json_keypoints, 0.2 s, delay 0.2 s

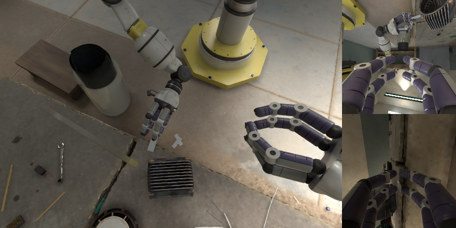R 819 67 194, 95 22 -20, -19 -8 -98, 11, tips 29 -19 234, 29 18 233, -29 18 233, -29 -18 234. L 700 390 600, 0 -93 -37, 100 0 0, 24, tips 29 25 234, 29 -25 234, -29 -25 234, -29 25 234. Camera 985 324 1072, -32 -26 -91, -64 77 1
{"right": {"points": [704.1, 40.4, 217.6, 821.6, 67.8, 208.8, 815.7, 65.3, 178.2], "thumb": [29.5, -19.0, 233.9], "index": [29.5, 17.7, 233.4], "middle": [-29.5, 17.8, 233.4], "ring": [-29.5, -18.4, 233.7]}, "left": {"points": [700.3, 501.6, 644.9, 722.1, 390.3, 599.9, 678.3, 390.3, 600.0], "thumb": [29.5, 24.9, 234.2], "index": [29.5, -24.6, 234.2], "middle": [-29.5, -24.6, 234.2], "ring": [-29.5, 24.7, 234.1]}}

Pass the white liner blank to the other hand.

{"right": {"points": [704.1, 40.3, 217.7, 821.0, 67.6, 205.6, 816.4, 65.6, 181.5], "thumb": [29.5, -15.5, 234.6], "index": [29.5, 14.8, 234.1], "middle": [-29.5, 14.8, 234.1], "ring": [-29.5, -14.8, 234.2]}, "left": {"points": [700.3, 501.7, 644.9, 722.1, 390.4, 599.9, 678.3, 390.4, 600.0], "thumb": [29.5, 25.0, 234.2], "index": [29.5, -24.3, 234.1], "middle": [-29.5, -24.3, 234.1], "ring": [-29.5, 25.2, 234.1]}}
